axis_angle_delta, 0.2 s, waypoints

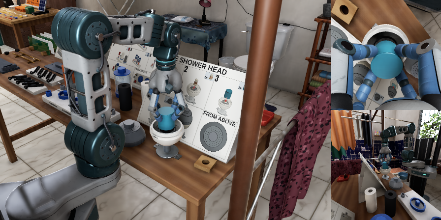R 447 -238 940, 0 0 -100, 48 88 0, 50, tips 0 -33 156, 34 0 157, 0 36 157, -34 0 157. Base. Camera -381 -410 1446, 84 18 -51, 20 -98 -2

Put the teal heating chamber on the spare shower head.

position: 0.0 0.0 -0.7; rotation: -0.05 -1.00 -0.04 0.3; gripper: 3.5; thumb: 0.0 2.6 -1.2; index: -4.2 0.1 -2.5; middle: 0.0 -4.4 -2.7; ring: 4.2 0.1 -2.5
base: 0.0 0.0 0.0
